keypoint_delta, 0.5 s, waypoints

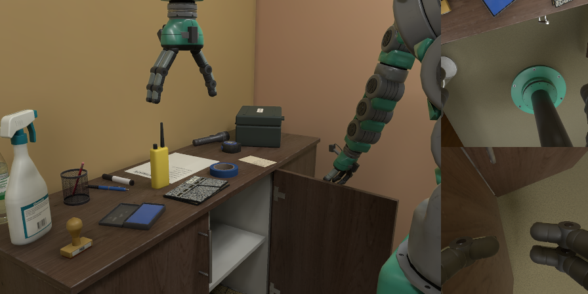R 401 494 1282, -26 90 34, 79 0 61, 26, tips 0 -22 129, 12 21 131, -12 21 130. L -76 102 804, 0 100 0, 77 0 63, 126, tips 0 75 145, 12 -74 147, -12 -74 147. Camera 1128, 0 26 96, 100 0 0

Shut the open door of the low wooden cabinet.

R427503408481493494480493509t500500500i500500500m500500500 L500500500500500500500500501
